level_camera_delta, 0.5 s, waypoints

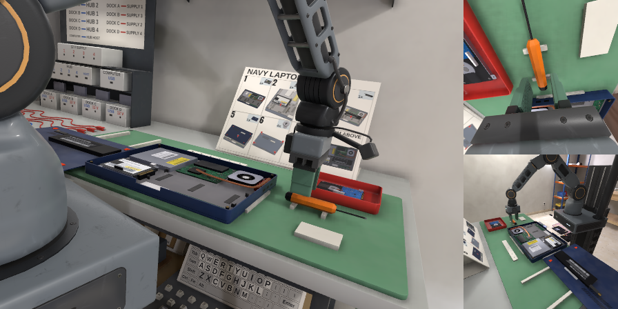R 164 201 561, 0 100 0, -46 0 -89, 34. Base. Camera 257, 3 27 96, 99 -12 0

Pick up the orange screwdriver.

R493527504500501500500
